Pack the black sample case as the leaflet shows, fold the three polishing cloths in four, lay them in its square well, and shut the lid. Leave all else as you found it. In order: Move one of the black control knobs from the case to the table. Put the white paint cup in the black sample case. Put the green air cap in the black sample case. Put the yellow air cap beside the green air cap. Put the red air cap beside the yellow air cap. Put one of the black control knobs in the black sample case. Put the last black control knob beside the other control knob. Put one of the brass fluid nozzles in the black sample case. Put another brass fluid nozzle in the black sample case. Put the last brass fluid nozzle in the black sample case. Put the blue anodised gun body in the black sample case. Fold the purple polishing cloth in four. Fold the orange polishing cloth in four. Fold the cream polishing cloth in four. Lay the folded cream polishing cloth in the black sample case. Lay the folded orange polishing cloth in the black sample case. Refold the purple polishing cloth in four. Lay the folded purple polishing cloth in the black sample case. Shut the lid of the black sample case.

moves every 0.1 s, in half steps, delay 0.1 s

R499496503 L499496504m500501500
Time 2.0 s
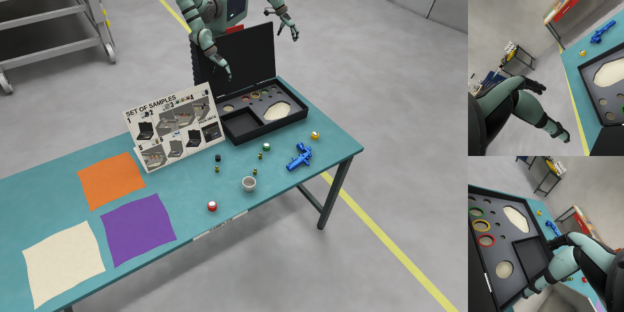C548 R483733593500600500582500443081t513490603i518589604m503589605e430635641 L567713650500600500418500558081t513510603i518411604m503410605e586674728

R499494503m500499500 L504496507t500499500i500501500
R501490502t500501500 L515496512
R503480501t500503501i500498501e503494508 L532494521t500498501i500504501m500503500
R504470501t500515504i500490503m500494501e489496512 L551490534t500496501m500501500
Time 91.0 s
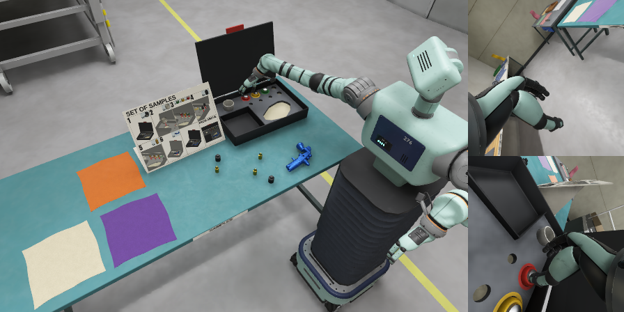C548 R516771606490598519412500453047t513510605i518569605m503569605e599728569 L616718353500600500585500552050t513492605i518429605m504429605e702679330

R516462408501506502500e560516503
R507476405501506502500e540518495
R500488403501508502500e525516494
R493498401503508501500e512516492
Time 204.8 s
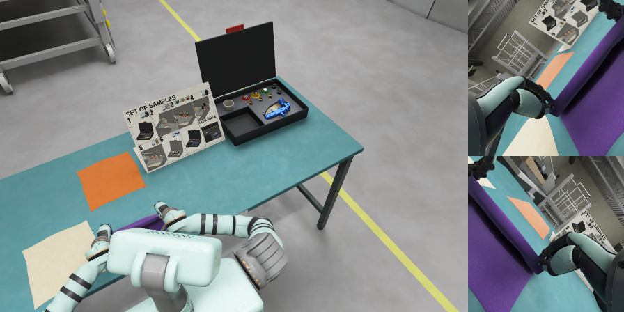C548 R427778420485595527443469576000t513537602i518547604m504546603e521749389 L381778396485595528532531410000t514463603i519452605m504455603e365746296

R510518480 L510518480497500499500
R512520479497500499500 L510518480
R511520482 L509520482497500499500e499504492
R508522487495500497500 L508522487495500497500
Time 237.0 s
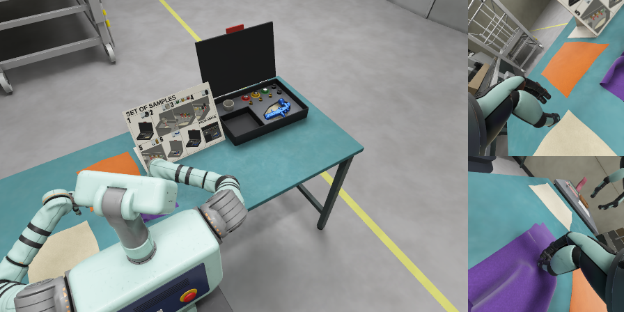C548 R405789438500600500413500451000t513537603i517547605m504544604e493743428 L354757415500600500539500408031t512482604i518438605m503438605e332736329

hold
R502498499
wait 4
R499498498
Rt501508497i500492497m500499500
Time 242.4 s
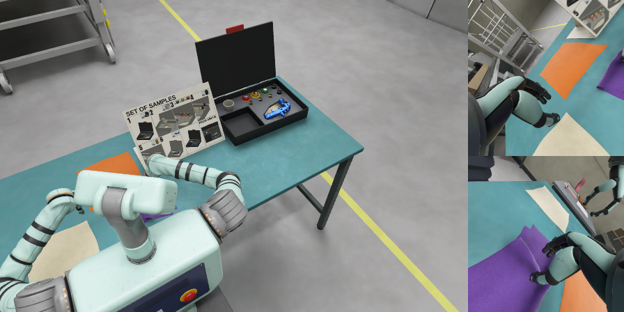C548 R405781438500600501413500451046t513510605i518569605m503569606e494740430 L356758417500600500539500408031t512482604i518439605m503439605e333736331

R509482508498524501500t500499500i499500500m500500499 L513508508500498500500t501499500i500501500
R512488511500532500500t500499500i500502500m500501500 L514510510500496500500
R513490513500534500500t500501500i500499500m500499500 L514510510500496500500
R513490513500532500500i500499500 L514510510
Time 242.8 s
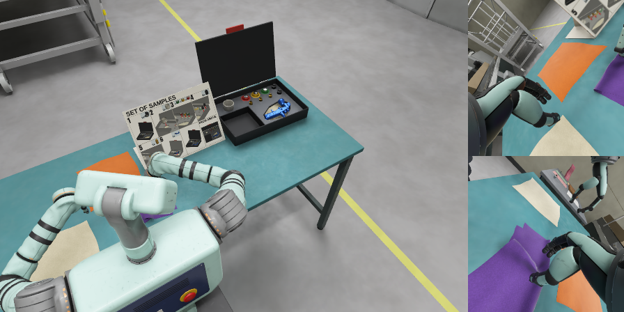C548 R407778441500600500405500469045t513510605i518568605m503568605e498739431 L358761419500600500541500409030t513482604i518440605m503439605e335738333

R512490511500532500500t500502500i500498500m500498500 L514512510502498499500i500501500
R512490511500532500500t500505500i500497500 L514512510502496499500i501500500m500501500
R512490511500532500500t500501500i500498500 L514510510500496500500i501500500
R513490513500532500500t500503500i500498500m500499500 L516510510i500499500
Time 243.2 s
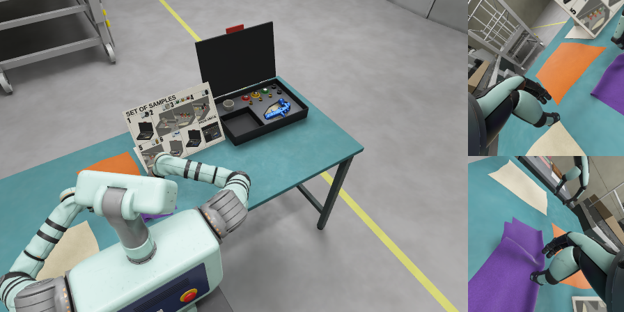C548 R410777444500600500400500494040t513513605i518565605m503566605e503739430 L361764422500600500543500410029t513482604i518440605m504440605e338740336

R513490513502532499500t500508498i500494499m500496499e511508490 L516512510500498500500i499500500
R512492511500532500500t500501500i500499500m500499500 L514512510500496500500
R513494513500530500500t500505499i500496499m500498500 L516510510
R513498513500530500500t500498500i500501500 L518512511t500499500i500501500
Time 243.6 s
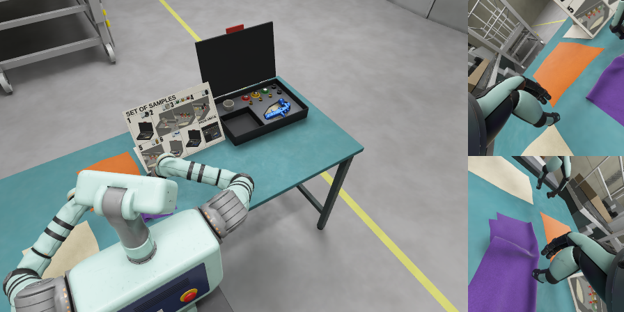C548 R412775446500600500401500516032t513518604i518562605m503564605e506741428 L364767425500600500545500411029t513481604i517440605m504440605e341741339

R513500513502532499500t500499500i500500501 L521512514m500501500
R513504513502532499500t500501500i500499500 L521514514t500496499i500503499
R513506513500530500500t500506500i500496500m500499500 L525514513t500499500i500501500m500501500
R513504515500530500500t500500501i500498500m500500501 L526514515502502499500
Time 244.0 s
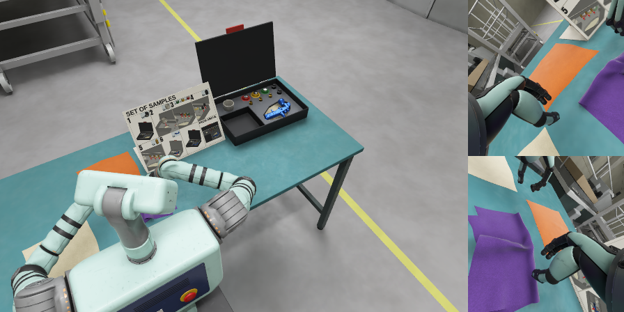C548 R415776450500600500408500539032t513517604i518562606m503563605e508743426 L368771428500600499545499411026t513480604i517441605m504441605e345742342

R515504514500532500500t500505500i500496500m500498500 L524514515
R513506513502532499500t500499500i500501500m500497500 L523514513
R513506513502530499500t499500500i500499500 L525514513500502500500
R513506513500530500500t500499500i500501500m500497500 L524514515t500499500m500501500
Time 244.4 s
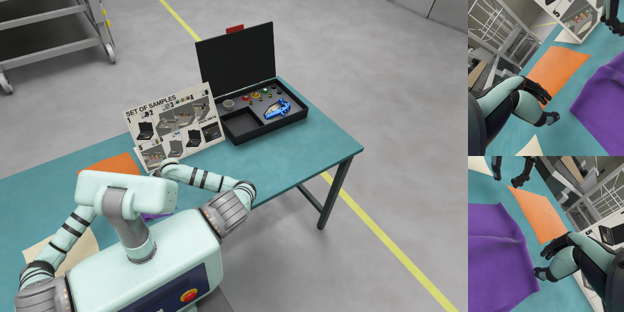C548 R418778454499600500422500563026t513521604i518559605m503561605e508745423 L375775432500600500544500410026t513480604i517442605m504441605e349744346

R513504513500532500500t500501500i500499500 L524514515i500501500
R512504511501528497500t500503500i500498500m500499500 L521512512t500496499i500503499
R509504510501522497500t500501500i500499500m500499500 L518508509502502499500t500499500i500501500
R506502506500516500500 L513506506
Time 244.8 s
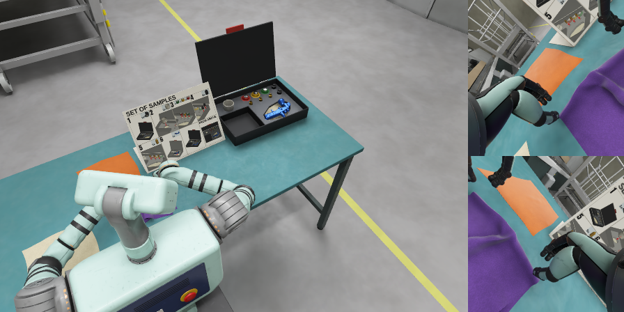C548 R421780457500600500438500578024t513522604i518557605m503559605e507748421 L380779436500600500543500410022t513478604i517443605m504442605e353744349

R505500503500512500500t500499500 L509504503
R503498501502506499500 Lt500501500
hold
hold
